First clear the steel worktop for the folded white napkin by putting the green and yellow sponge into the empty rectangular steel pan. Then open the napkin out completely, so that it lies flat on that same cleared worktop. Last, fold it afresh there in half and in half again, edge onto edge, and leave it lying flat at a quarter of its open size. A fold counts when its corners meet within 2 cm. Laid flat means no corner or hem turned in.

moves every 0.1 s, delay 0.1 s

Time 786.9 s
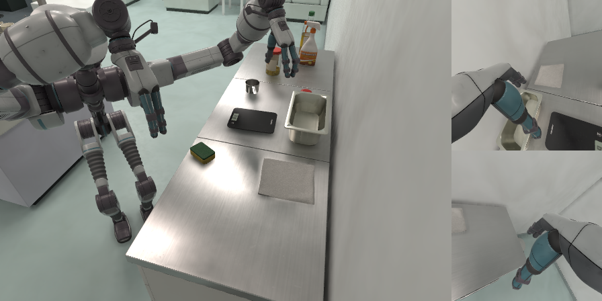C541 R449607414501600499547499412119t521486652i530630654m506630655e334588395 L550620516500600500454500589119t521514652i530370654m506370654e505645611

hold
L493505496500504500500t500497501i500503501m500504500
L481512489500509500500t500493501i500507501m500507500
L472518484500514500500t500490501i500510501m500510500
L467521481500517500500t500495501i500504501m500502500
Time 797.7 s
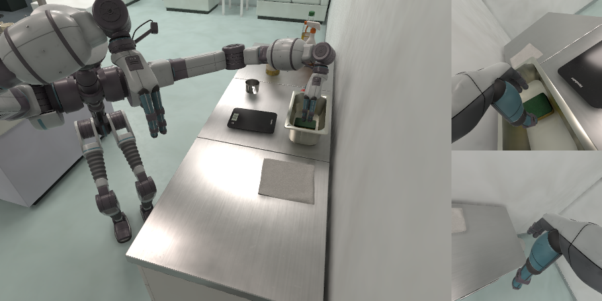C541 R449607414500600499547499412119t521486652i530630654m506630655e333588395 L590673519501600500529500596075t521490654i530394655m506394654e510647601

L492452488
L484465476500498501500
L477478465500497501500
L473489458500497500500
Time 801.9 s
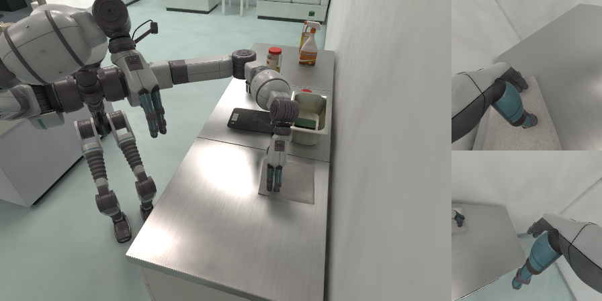C541 R449607414501600499547499412119t521486652i530630654m506630655e334588395 L542695437500600500512500599076t521490654i530394655m506393655e521644572

L500504500m500500499
L500504501
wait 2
L494504496
L487504492
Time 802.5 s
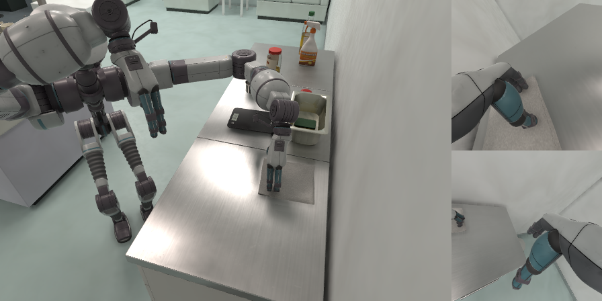C541 R449607414501600499547499412119t521486652i530630654m506630655e334588395 L542695437500600500512500599077t521491653i530394655m506393654e521644572

L482504490t501500500m500500501
L481504489
L481504488t502500500i501499500
L483504489i501498499
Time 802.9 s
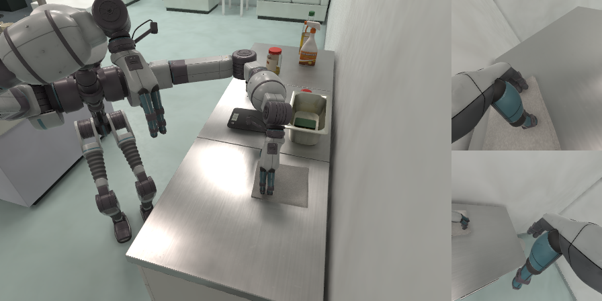C541 R449607414501600499547499412119t521486652i530630654m506630655e334588395 L534695433500600500512500599077t521491653i530394655m506394654e521643571

L489504493
L495504498
Lm500498500
Li499501501
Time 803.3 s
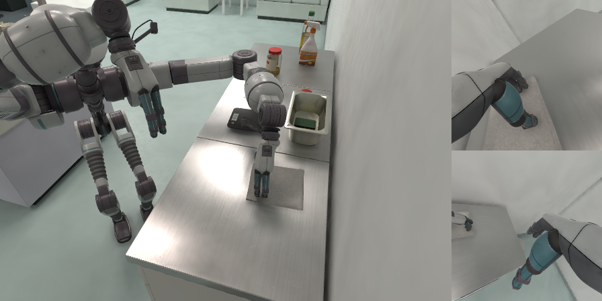C541 R449607414501600499547499412119t521486652i530630654m506630655e334588395 L530695431500600500512500599078t521492653i530392654m506394654e522643569

L499504499
L493504495500498500500m500498501
L486504490500497500500t501499500
L480504485501496501500
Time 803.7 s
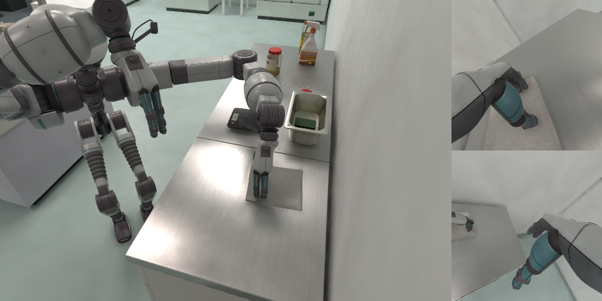C541 R449607414501600499547499412119t521486652i530630654m506630655e333588395 L528695429501600499510500599078t521492653i529393655m506393654e522643568

L476504482501495501500e502501487
L474504482500495500500
L474504482500495500500
L474504482501495500500
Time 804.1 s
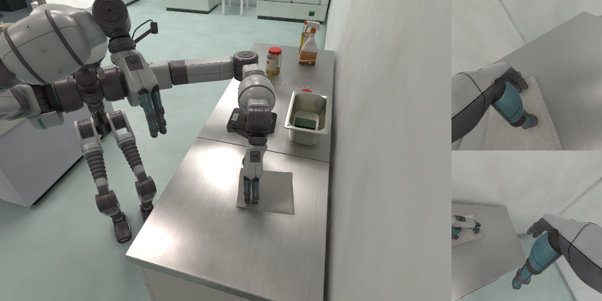C541 R449607414500600499547499412119t521486652i530630654m506630655e334587395 L518695423500600499503501600077t522491653i529393655m505393655e522642563

L474504481501495500500i501500499
L474504481500495500500
L475504482500495501500t501499499e502501481
L474504482501495501500
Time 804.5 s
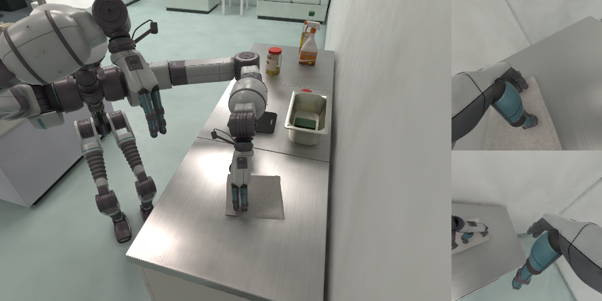C541 R449607414501600499547499412119t521486652i530630654m506630655e334587395 L508695415501600499495501600077t522491653i530393654m505393655e523640556

L475504482501495501500t501499500i500500501
L477504483500496500500m501498501
L481504488501497500500t499500501
L489504493501498500500
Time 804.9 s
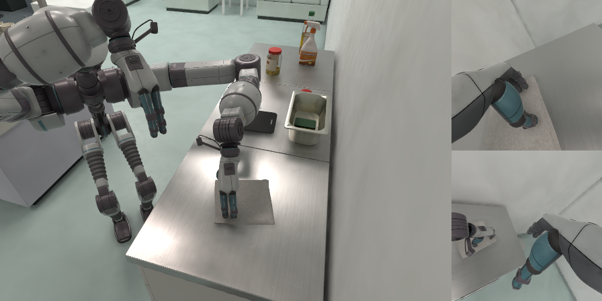C541 R449607414501600499547499412119t521486652i530630654m506630655e334588395 L498695408501600499489501599076t522490653i530393655m506393655e524639547

Lt499501500
Lt500501500i499500499
hold
L499502499
L499493500i500499500m500498500
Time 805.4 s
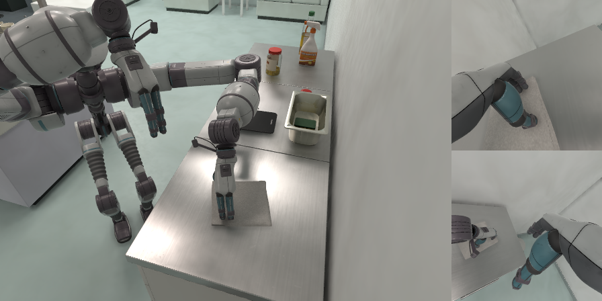C541 R449607414501600499547499412119t521486652i530630654m506630655e334589395 L496695407501600499487501599077t521491653i529394654m506393655e524638545

L500483501501500501500
L500477505500496501500m500500499
L499478511500492500500
L499486517500488500500m500501500
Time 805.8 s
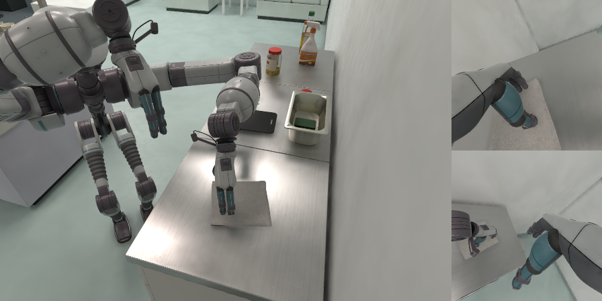C541 R449607414500600499547499412119t521486652i530630654m506630655e334589395 L496688408500600500483500599078t521491653i530393654m506392654e523636545

L499494520500485500500
L499499522501484500500e500503513
L499499522501484500500
L499499522500484500500
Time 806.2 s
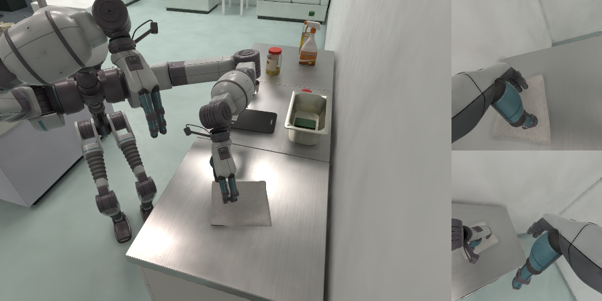C541 R449607414501600499547499412119t521486652i530630654m506630655e334589395 L495685417500600500462500593078t521491653i530393654m506392655e523635551

L499498522500484500500
L498498523501484500500
L499499523501484500500
L499499521501484500500
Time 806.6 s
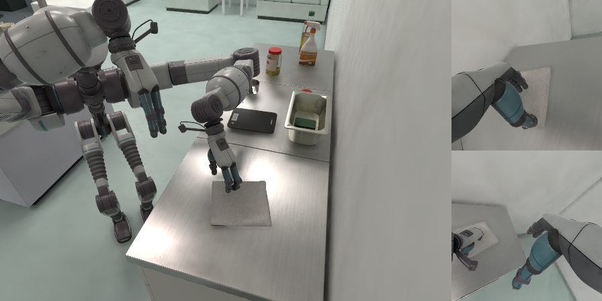C541 R449607414501600499547499412119t521486652i530630654m506630655e334589395 L495684427500600499441501580078t521491653i530393654m506393655e523636557

L499499519501486500500
L499500512501491500500
hold
L500500500
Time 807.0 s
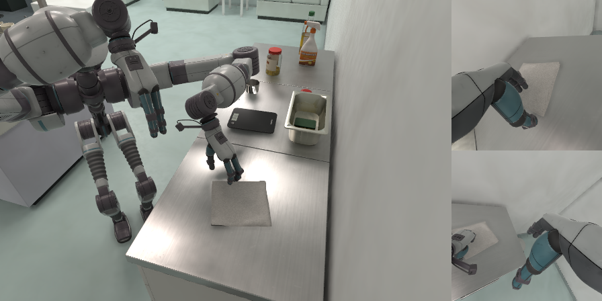C541 R449607414501600499547499412119t521486652i530630654m506630655e334589395 L495684434500600499428500569078t521491653i530393654m506393655e522635560

hold
hold
R500500501 L500500500
R501502502502500499500
R503504504505499498500
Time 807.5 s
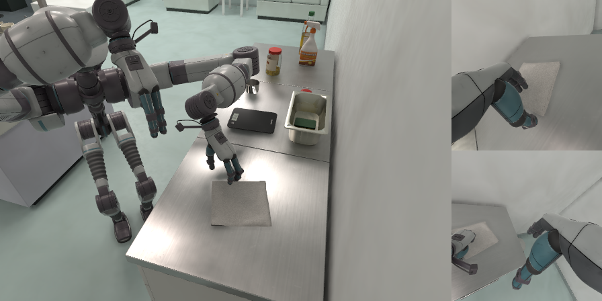C541 R449607414501600499547499412119t521486652i530630654m506630655e334589395 L495684434500600500428500569078t521491653i530393654m506393655e522635559

R505507506507498498500e499506496
R507508509509498497500e499506496
R508508513511498496500e499509495
R509509516514498495500e499513493
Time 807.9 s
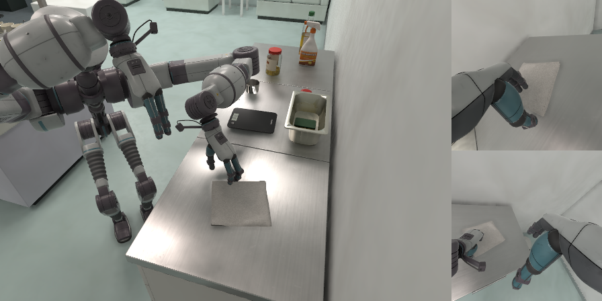C541 R451610417504600509549506413119t521486652i530630654m506630655e334591393 L495684434500600500428500569078t521491653i530393654m506393655e522635559

R510510517517498494500e500517491
R510509519519497494500e498518490
R510507523522498493500e498520490 Le501503499
R510503526525499492500e497523489
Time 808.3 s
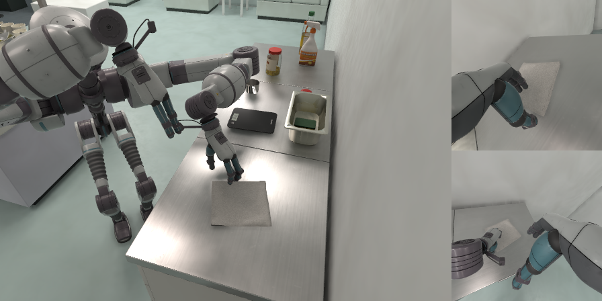C541 R455614425511594532553522418119t521486652i530630654m506630655e334597390 L495684434500600500428500569078t521491653i530393654m506393655e522635559

R510500526527499492500e497527488
R510495526530500492500e497526489
R509489525533501492500e497528489
R507483523535502493500e494532488
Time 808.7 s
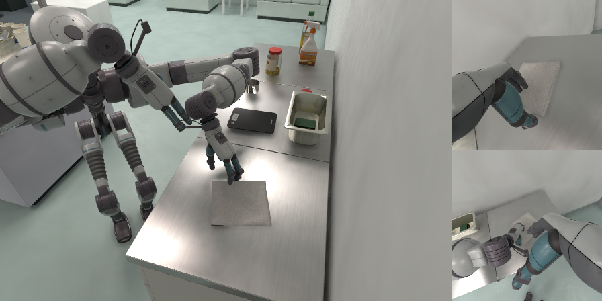C541 R460613438520573565558545432119t521486652i530630654m506630655e333607385 L495684434500600500428500569078t521491653i530393654m506393655e522636559

R506477519538503493500e495536488
R505471512541504494500e493536489
R504465503543505495500e493537490
R503461493545506496500e493539491
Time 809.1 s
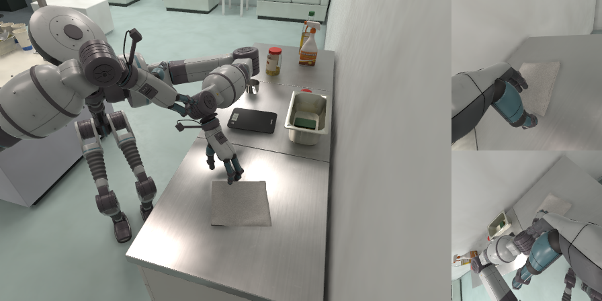C541 R463601448528527592562569461119t521486652i530630654m506630655e331621381 L495684434500600500428500569078t521491653i530393654m506393655e522635559

R502458482547506497500e493541492
R500458469549506499500e490543493
R499462454551507501500e488546494
R498467441553507502500e488545496
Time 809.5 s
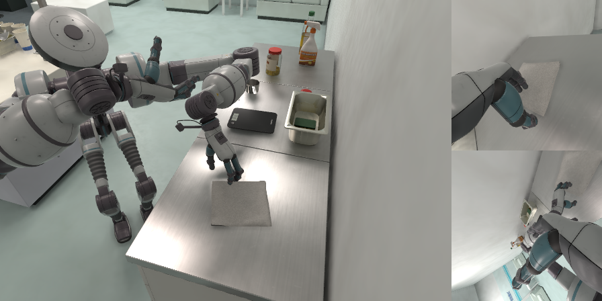C541 R465581441536463585563577507119t521486652i530630654m506630654e327637378 L495684434500600500428500569078t521491653i530393654m506393655e522636559

R498476429554506503500e488546498
R498485426553505505500e487541499
R500490445551502508500e492530500
R506490483547495511500e498510500
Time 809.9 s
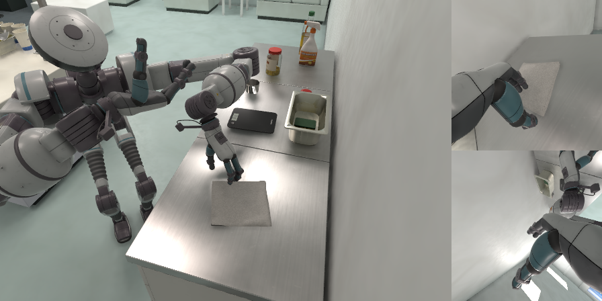C541 R464567410546417533562556555119t521486652i530630654m506630654e322654376 L495684434500600500428500569078t521491653i530393654m506393655e522636559

R512489520542490515500
R515494535539489518500
R514501522537492518500
R513506495534498517500
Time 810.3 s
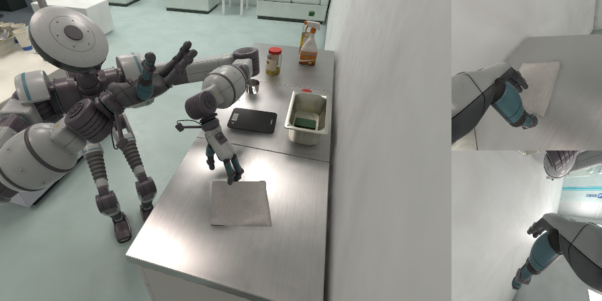C541 R469564410563424485546521587119t521486652i530630654m506630654e323652376 L495684434500600500428500569078t521491653i530393654m506393655e522636559

R511510474531502516500e498488500
R509515470530504516500e497491500
R508522474528504518500e497491500 L500500500
R506526480527504519500e498490500
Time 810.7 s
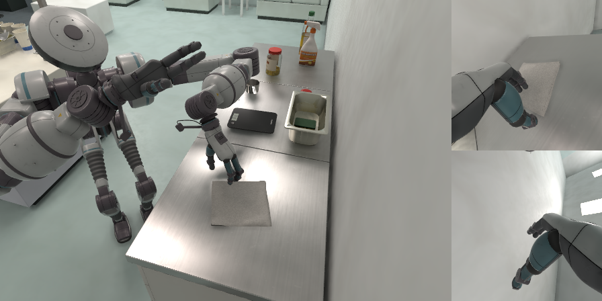C541 R475570402577456454545487588119t521486652i530630654m506630654e323648376 L495684434500600500428500569078t521491653i530393654m506393655e522636559

R503531485526503520500e497490500
R501535490525502520500e497491500
R501544491524502521500e498494500
R505559489523502523500e501500500
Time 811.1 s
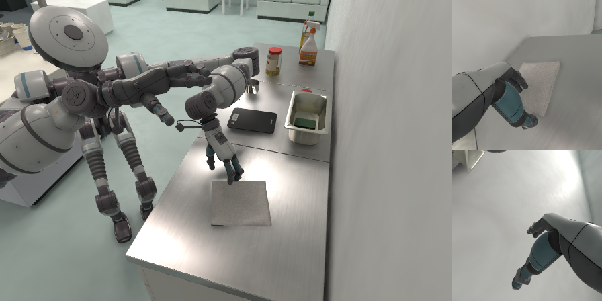C541 R477585394581500442555469577119t521486652i530630654m506630654e322644376 L495684434500600500428500569078t521491653i530393654m506393655e522636559

R508573486523501524500e503507500
R507579487522500524500e504511500
R503578492521500524500
R499572498520499523500
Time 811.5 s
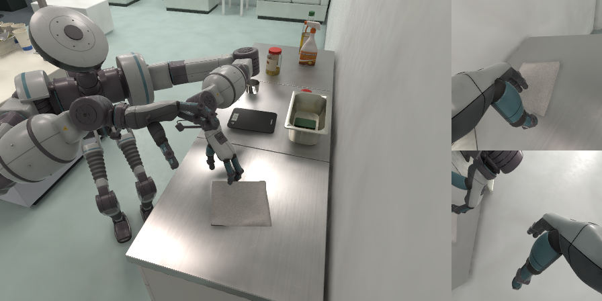C541 R479616389572546448568466565119t521486652i530630654m506630654e323647376 L495684434500600500428500569078t521491653i530393654m506393655e522636559

R496565504519498521500
R493560507518498520500e505511501
R490554508517498519500e504508501
R489547510516497517500e503508501
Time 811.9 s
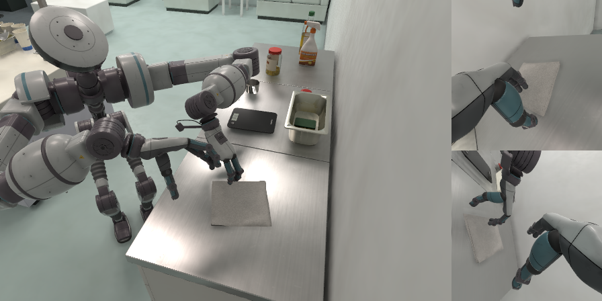C541 R477647391553578468577472558119t521486652i530630654m506630654e325653377 L495684434500600500428500569078t521491653i530393654m506393655e522636559

R488542511515497515500e504509501
R488536511513497514500e504508501
R488530511512497513500e504507501
R489526511511497511500e505507501
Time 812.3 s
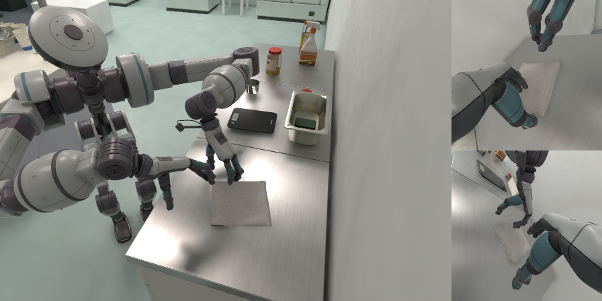C541 R471667396534593488580478556119t521486652i530630654m506630654e326657377 L495684434500600500428500569078t521491653i530393654m506393655e522636559

R490521509509497510500e503506501
R491517508508497508500e503505501
R492513507507498506500e501503500
R494510506505498505500
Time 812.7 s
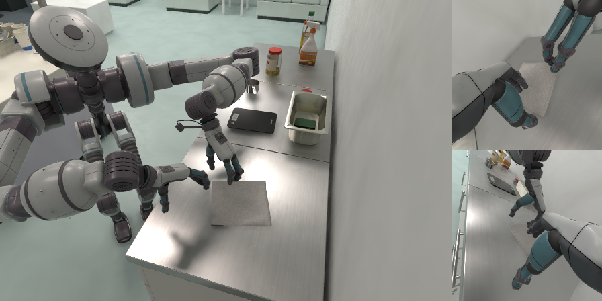C541 R465676401520598503580481556119t521486652i530630654m506630654e327660378 L495684434500600500428500569078t521491653i530393654m506393655e522635559

R496507504504499504500
R498504502
R499502501501500501500
hold
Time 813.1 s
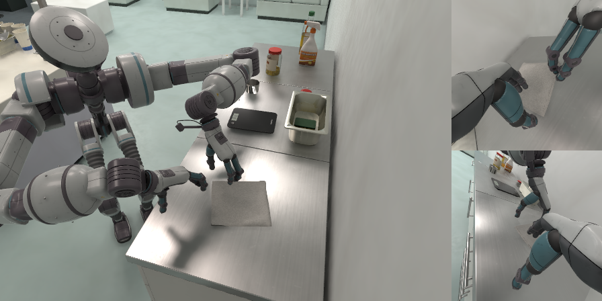C541 R463680403515598510581482556119t521486652i530630654m506630654e328661378 L495684434500600500428500569078t521491653i530393654m506393655e522636559

hold
Re499497502 L500501500i500501500e499495500
L500506497t500496500i500505500m500504500
L500510494500501500500t500492500i500508500m500507500
